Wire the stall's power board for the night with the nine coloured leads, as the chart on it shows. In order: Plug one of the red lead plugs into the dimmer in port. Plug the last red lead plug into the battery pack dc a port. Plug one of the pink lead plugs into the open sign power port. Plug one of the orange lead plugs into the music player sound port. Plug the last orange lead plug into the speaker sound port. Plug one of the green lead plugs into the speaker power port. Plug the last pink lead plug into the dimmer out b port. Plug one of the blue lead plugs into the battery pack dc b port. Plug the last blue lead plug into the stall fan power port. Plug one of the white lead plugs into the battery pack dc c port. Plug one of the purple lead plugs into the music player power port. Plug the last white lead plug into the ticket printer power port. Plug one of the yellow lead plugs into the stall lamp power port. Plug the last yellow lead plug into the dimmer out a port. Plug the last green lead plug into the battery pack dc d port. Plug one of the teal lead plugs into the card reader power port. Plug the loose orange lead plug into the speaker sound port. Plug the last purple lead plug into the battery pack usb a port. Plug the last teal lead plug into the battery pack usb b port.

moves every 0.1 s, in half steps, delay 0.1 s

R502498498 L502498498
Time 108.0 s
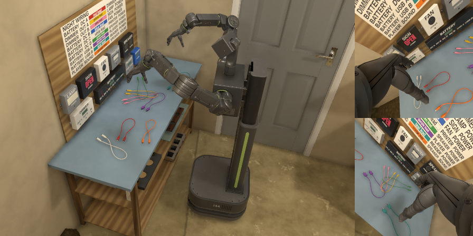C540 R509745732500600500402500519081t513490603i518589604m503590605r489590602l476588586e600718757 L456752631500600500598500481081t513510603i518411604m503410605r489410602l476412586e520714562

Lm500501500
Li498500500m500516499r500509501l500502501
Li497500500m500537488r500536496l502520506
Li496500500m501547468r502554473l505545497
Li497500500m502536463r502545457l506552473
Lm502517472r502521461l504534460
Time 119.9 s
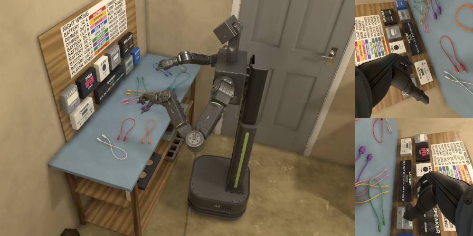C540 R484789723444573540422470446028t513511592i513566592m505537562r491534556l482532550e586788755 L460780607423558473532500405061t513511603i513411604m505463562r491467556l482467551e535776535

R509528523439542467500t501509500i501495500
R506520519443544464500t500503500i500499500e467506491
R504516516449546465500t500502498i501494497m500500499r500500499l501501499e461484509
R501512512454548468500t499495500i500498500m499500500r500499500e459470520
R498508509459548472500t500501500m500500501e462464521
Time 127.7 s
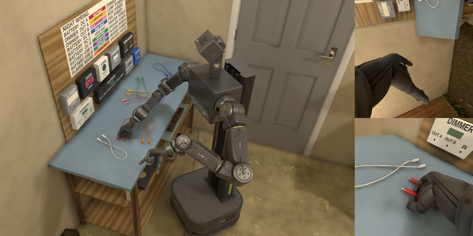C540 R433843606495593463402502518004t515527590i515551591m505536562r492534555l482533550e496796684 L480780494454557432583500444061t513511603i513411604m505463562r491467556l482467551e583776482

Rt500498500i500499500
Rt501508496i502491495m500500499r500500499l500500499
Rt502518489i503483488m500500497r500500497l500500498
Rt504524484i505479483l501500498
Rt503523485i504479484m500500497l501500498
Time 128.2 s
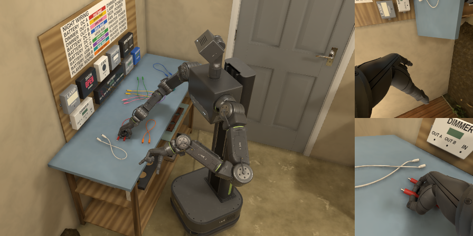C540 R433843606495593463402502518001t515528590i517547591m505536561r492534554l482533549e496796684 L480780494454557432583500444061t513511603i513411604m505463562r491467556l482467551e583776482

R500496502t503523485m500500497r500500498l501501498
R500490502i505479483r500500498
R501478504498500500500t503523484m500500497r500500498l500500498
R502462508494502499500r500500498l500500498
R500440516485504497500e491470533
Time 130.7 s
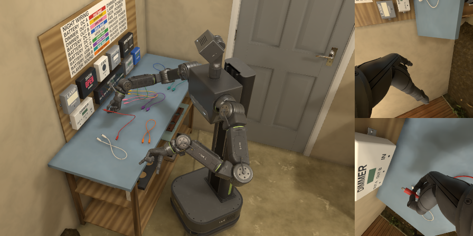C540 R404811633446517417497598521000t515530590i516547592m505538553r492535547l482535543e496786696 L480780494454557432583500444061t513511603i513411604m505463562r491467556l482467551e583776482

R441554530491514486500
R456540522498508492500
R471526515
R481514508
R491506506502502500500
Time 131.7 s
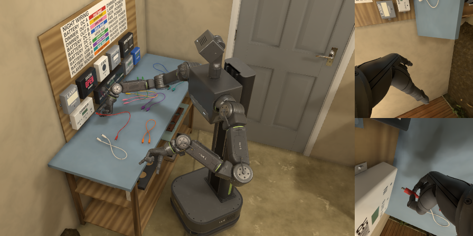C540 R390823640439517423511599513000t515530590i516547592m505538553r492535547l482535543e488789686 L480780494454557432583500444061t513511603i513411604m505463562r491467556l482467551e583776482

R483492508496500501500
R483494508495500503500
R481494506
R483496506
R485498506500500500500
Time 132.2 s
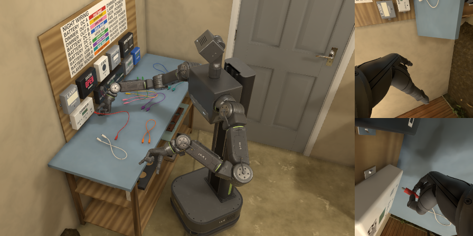C540 R386822641439514422510599510000t515530590i516547592m505538553r492535547l482535543e486788684 L480780494454557432583500444061t513511603i513411604m505463562r491467556l482467551e583776482

R489498505
R492500502502500500500
R496500501504500499500
R498498502500500500500
R501494506496500501500
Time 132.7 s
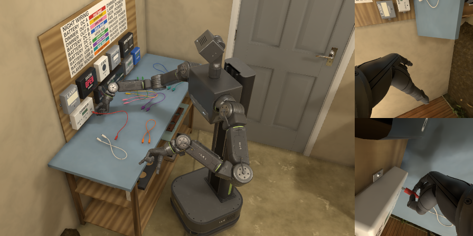C540 R384822642439515422510599511000t515530590i515547592m505538553r492535547l482535543e483788682 L480780494454557432583500444061t513511603i513411604m505463562r491467556l482467551e583776482

R499496506498500500500
R495500505504500499500
R491502506
R487502507
R485500507
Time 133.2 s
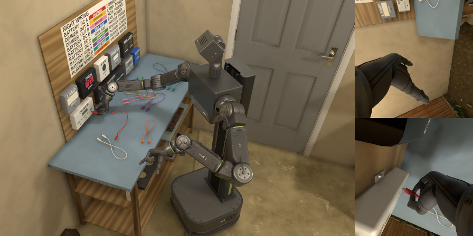C540 R383822642439516422511599512000t514530590i515547592m505538553r492535547l482535543e483787681 L480780494454557432583500444061t513511603i513411604m505463562r491467556l482467551e583776482

R483500508t505524483i506477481r499501500
R483498508
R483498508
R485498506
R491498504
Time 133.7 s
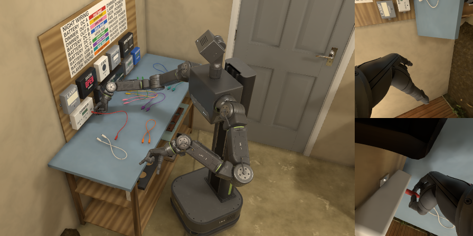C540 R381823643439516422511599512000t512530590i515548592m505538553r491536547l482535543e480786679 L480780494454557432583500444061t513511603i513411604m505463562r491467556l482467551e583776482

R497498503
R500498502502500502500
R504498499
R508498498
R508498498500500500500
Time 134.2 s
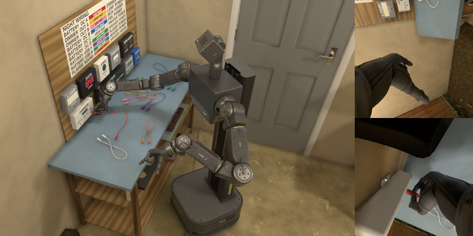C540 R381823643439517422511599513000t512530590i515548592m505538553r491536547l482535543e481786679 L480780494454558432583500444061t513511603i513411604m505463562r491467556l482467551e583776482

hold
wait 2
Rt505522486i505479484
Rt503510495i502491493m500499504r500500502l500500502
Rt501494500i499508499m500500505r501497505l501498506
Rt501488501i499514499m500499506r500499505l500499504
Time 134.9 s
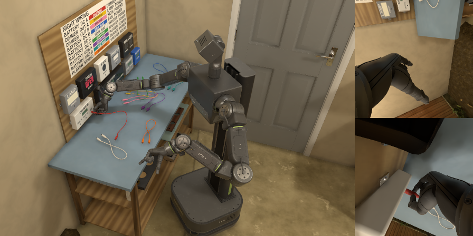C540 R381823643439517422511599513000t513530590i515547592m505537554r491536548l482535543e481787680 L480780494454557432583500444061t513511603i513411604m505463562r491467556l482467551e583776482

Rt500487502i498516500m500500503r500499503
Rt500489502i499510501m500500505r500500502l500500501
Rt500496499i499503500r500500502
Rt500500499i500499500l500500501
Rr500500502l500500501
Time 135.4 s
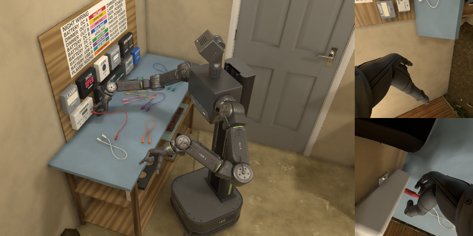C540 R382823643439517422511599513021t514516592i514563592m505537562r492534553l482533548e481787680 L480780494454557432583500444061t513511603i513411604m505463562r491467556l482467551e583776482

Rl500500501
R504498501
R508498500r500500501l501500501
R515498501
R523498503
R532498507
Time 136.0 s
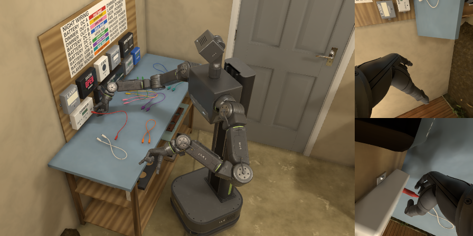C540 R383823643439517423511599513019t514517591i514562591m505537563r492534556l482533550e482787681 L480780494454557432583500444061t513511603i513411604m505463562r491467556l482467551e583776482

R542498513
R552496521t501505500i501495500
R564492527500496502500t501506498i501494498m500500499r500500499
R572480527506492507500t500501500i500499500r500499500
R578468517512482516500t500502500i500498501r500499500
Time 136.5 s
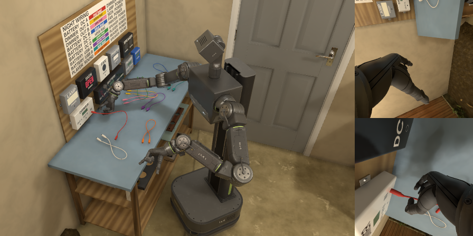C540 R393822647439517422510599514013t514522590i515557590m505537562r492534555l482533550e490788689 L480780494454557432583500444061t513511603i513411604m505463562r491467556l482467551e583776482

R576454499520472526500r500500501e554468566
R571444480530460534500i500499500r500501500
R564438465538450541500t501509497i502490496m500500499r500501498l500500499
R557438454543444544500t500501500i500499500m500500501r500500499l500500501
R550442448545442543500t501504498i501495498m500499500l500499500
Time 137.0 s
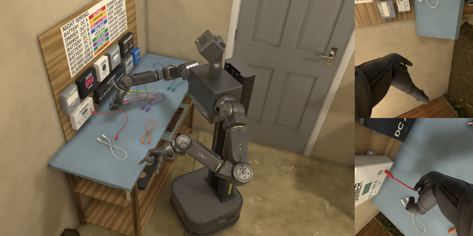C540 R408812644455523413484593533006t515526589i515552590m505537561r492534555l482533549e501782702 L480780494454557432583500444061t513511603i513411604m505463562r491467556l482467551e583776482

R543448445545442543500t500496502i499504502m500500501r500500501l500500501
R538454442546440541500t500497501
R532458441546440541500
R527464440546440541500
R522472442546442541500
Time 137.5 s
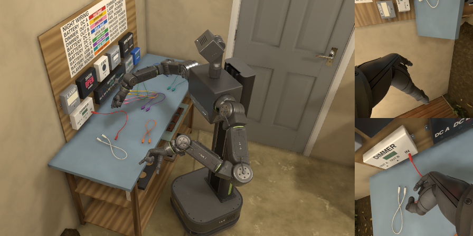C540 R417803632484544412442568545010t515523590i515555592m505537562r492534555l482533550e499772706 L480780494454557432583500444061t513511603i513411604m505463562r491467556l482467551e583776482

R518480445549444542500
R512490446549446542500
R509506449551448542500
R507528451554448539500
R506552455553452535500
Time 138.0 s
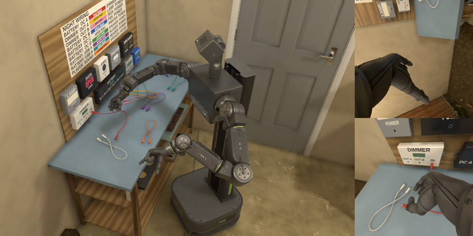C540 R420802621499572431410530532010t515523590i515555592m505537562r492534555l482533550e491770703 L480780494455557432583500444061t513511603i513411604m505463562r491467556l482467551e583776482

R505574458550456530500
R505590466542464523500
R506596472533474517500
R506592480523482511500
R505582487514488507500
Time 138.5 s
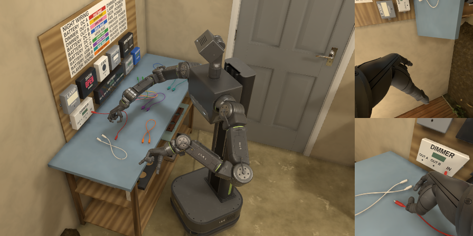C540 R420820614500591458401505511010t515523590i515555592m505537562r492534555l482533550e487779694 L480780494455557432583500444061t513511603i513411604m505463562r491467556l482467551e583776482

R505564493507494505500
R503546497505496503500
R502528500
hold
hold
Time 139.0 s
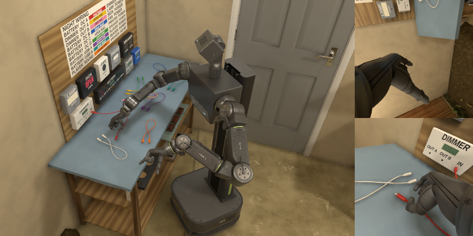C540 R421831613500593463400502507010t515523590i515555592m505537562r492534555l482533550e488785690 L480780494454557432583500444061t513511603i513411604m505463562r491467556l482467551e583776482

hold
hold
R501508494498504500500
R501518487498508500500
R502532481500514502500
R501542477500518502500
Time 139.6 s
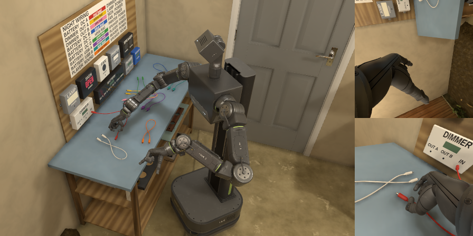C540 R421834611498593462400502509010t515523590i515555592m505537562r492534555l482533550e489787688 L480780494454557432583500444061t513511603i513411604m505463562r491467556l482467551e583776482

R500544482500516502500e506534464
R501540487e504524474
R501530496500506500500
R502520498
R500510500
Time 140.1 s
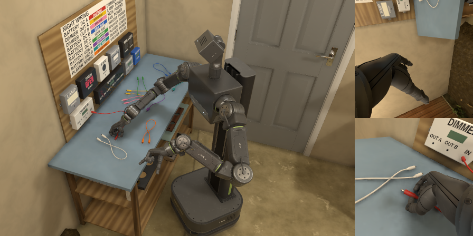C540 R420842608495593463402502518010t515523590i515555592m505537562r492534555l482533550e490793682 L480780494454557432583500444061t513511603i513411604m505463562r491467556l482467551e583776482

hold
hold
hold
Rt500505500i501495500
hold
Ri501495500
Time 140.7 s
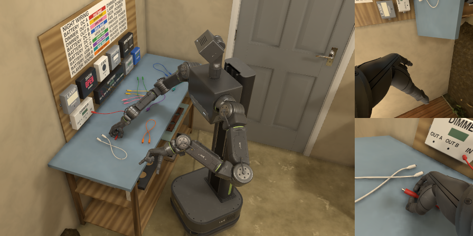C540 R420843608495593463402502518007t515525590i515553592m505537562r492534555l482533550e490794682 L480780494454557432583500444061t513511603i513411604m505463562r491467556l482467551e583776482

Ri500495500
Rt500501500i500495500
Rt500501499i500496498
Rt501511493i502488492m500500498r500500498l500500498
Rt503520487i505482485m500500497
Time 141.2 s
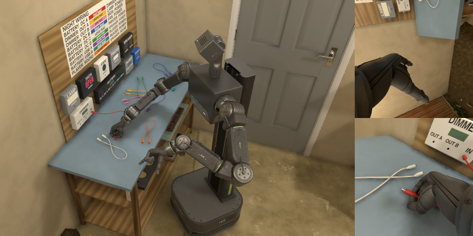C540 R420843608495593463402502518002t515527591i515548592m505537562r492534555l482533550e490794682 L480780494454557432583500444061t513511603i513411604m505463562r491467556l482467551e583776482

Rt503522485i504481484r500500497l501500498
Rt504523484i502479483m500500497l501500498
Rt504523485m500500497r500500498
Rr500500498l500500498
Rt504522485i505478483m500500497r500500498l500500498
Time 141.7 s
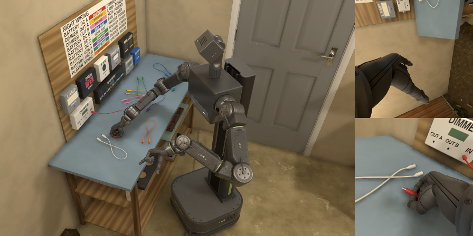C540 R420843608495593463402502518000t514530589i516547591m505537558r492534552l483533547e490794682 L480780494454557432583500444061t513511603i513411604m505463562r491467556l482467551e583776482

hold
R502498502m500500498r500500498l500500498
R502492502m500500498r500500498
R502484502
R501464506495502497500
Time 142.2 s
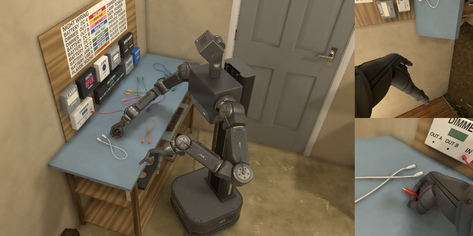C540 R420843608495593463402502518000t514529590i516547592m505537554r492534549l482533544e490794682 L480780494454557432583500444061t513511603i513411604m505463562r491467556l482467551e583776482

R501444512492506494500m500501499r500501499l500501499
R502418526482512484500
R502398543471518474500
R503390565461526464500e496428571
R502390582455530457500r499501499l500501499
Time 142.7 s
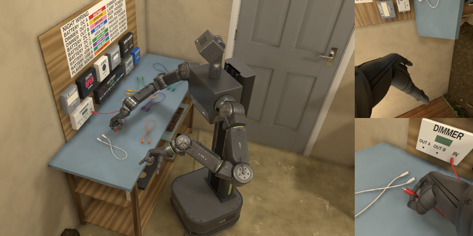C540 R420828613501588452404514525000t515529590i516547592m505538553r492535548l482534543e489788687 L480780494454557432583500444061t513511603i513411604m505463562r491467556l482467551e583776482

R503400596452534453500
R501412602450538452500
R498426607450542452500
R494438608450546452500e538426559
R491452603452550453500e542462542
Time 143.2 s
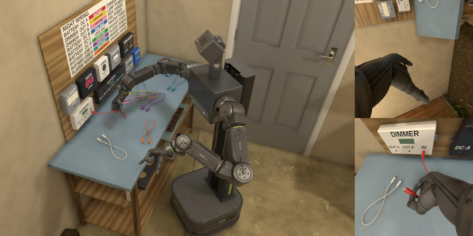C540 R421809632509563423425555537000t515529590i516547592m505538553r491535547l482535543e493769705 L480780494454557432583500444061t513511603i513411604m505463562r491467556l482467551e583777482

R489464597453554455500
R488480591454560459500
R487494585457564463500
R483510580459566464500
R479522577459566464500
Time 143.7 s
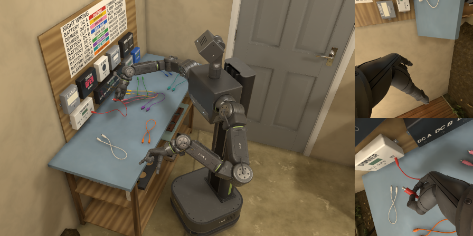C540 R417802651487534407462585536000t515529590i516547592m505538553r491535547l482535543e503769710 L480780494454557432583500444061t513511603i513411604m505463562r491467556l482467551e583777482

R473538572459568466500
R466552567462566468500
R460564558466560469500
R456570549473552471500
R456570539483538477500
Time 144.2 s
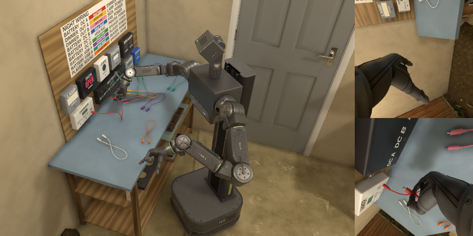C540 R409811666450515415498598519000t515529590i516547592m505538553r491535547l482535543e508777708 L480780494454557432583500444061t513511603i513411604m505463562r491467556l482467551e583777482

R458564530492526483500
R468548520499514488500
R478532513
R489516507
R497506503502502500500
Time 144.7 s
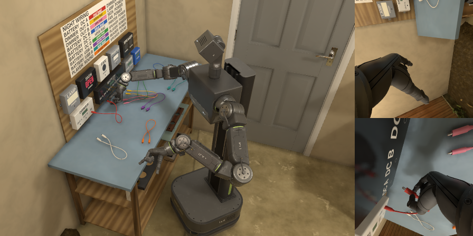C540 R401822671439516422510599512000t515529590i516547592m505538553r491535547l482535543e501781703 L480780494454557432583500444061t513511603i513411604m505463562r491467556l482467551e583777482

hold
hold
hold
hold
R494496501
R486494501498500500500
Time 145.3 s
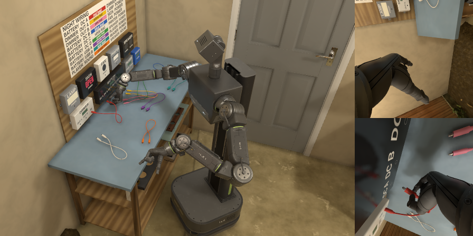C540 R401823672439517423511599513000t515529590i516547592m505538553r491535547l482535543e500781702 L480780494454557432583500444061t513511603i513411604m505463562r491467556l482467551e583777482

R480494503
R480494503496500501500
R481496504
R481496506
R483498506
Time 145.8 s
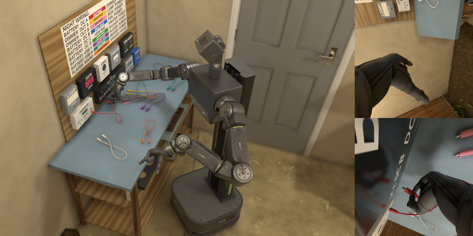C540 R397822672439515422511599511000t515529590i516547592m505538553r491535547l482535543e497781700 L480780494454557432583500444061t513511603i513411604m505463562r491467556l482467551e583777482

R487498505
R492500502502502500500
R498500498504502499500
R500496502500500500500
R501494506496500501500
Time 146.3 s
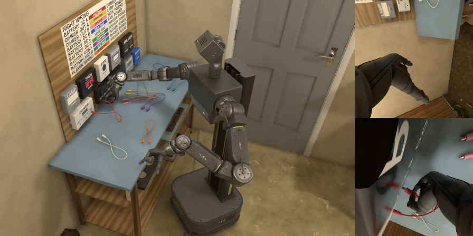C540 R394823673439516423511599512000t515529590i516547592m505538553r491535547l482535543e494781698 L480780494454557432583500444061t513511603i513411604m505463562r491467556l482467551e583777482

R499498506498500500500
R495502507504500499500
R491502506
R490502509
R486500509t504522485i506478481r500501500
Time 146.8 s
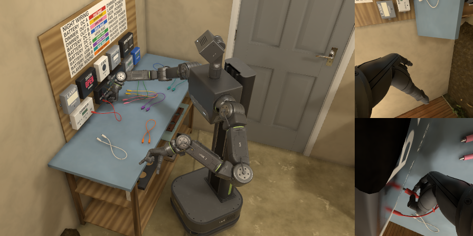C540 R394823674439516423511599512000t514529590i515547592m505538553r491535547l482535543e493781697 L480780494454557432583500444061t513511603i513411604m505463562r491467556l482467551e583777482

R485500507
R483498508
R483498508
R485498507
hold
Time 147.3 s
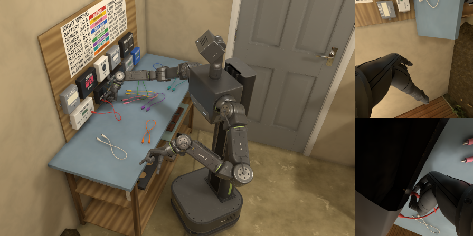C540 R392823675439517423511599513000t512530590i515547592m505538553r491536547l482535543e490781695 L480780494454557432583500444061t513511603i513411604m505463562r491467556l482467551e583777482

R497498503
R500498500
R504498499
R508498498
R508498498
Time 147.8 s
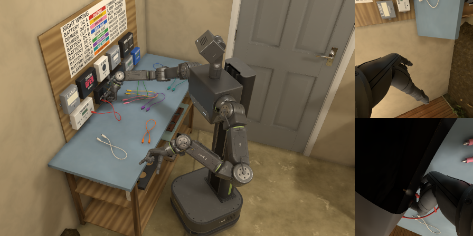C540 R392823675439517423511599513000t512530590i515547592m505538553r491536547l482535543e490781696 L480780494454557432583500444061t513511603i513411604m505463562r491467556l482467551e583777482

hold
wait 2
Rt504517490i504483487
Rt501506497i501493496
Rt500499500i500500501
Rt500499500i500501500
